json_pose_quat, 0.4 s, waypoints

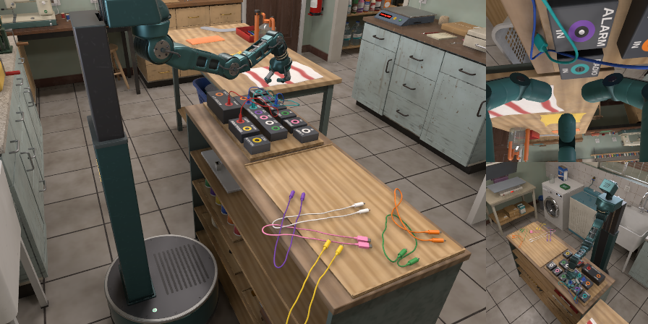R 677 257 1025, -3 53 -85, -82 47 32, 34, tips 0 -26 137, 22 12 137, -21 12 136. Base. Camera -180 -1329 1717, 34 77 -54, 92 -40 1
{"arm": {"position": [0.677, 0.257, 1.025], "rotation": [0.115, -0.448, 0.851, 0.249], "gripper": 0.034, "thumb": [0.000, -0.026, 0.137], "index": [0.022, 0.012, 0.137], "middle": [-0.021, 0.012, 0.136]}, "base": [0.000, 0.000, 0.000]}

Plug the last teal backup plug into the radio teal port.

{"arm": {"position": [0.664, 0.245, 1.000], "rotation": [0.056, -0.639, 0.750, 0.164], "gripper": 0.033, "index": [0.021, 0.012, 0.137]}}
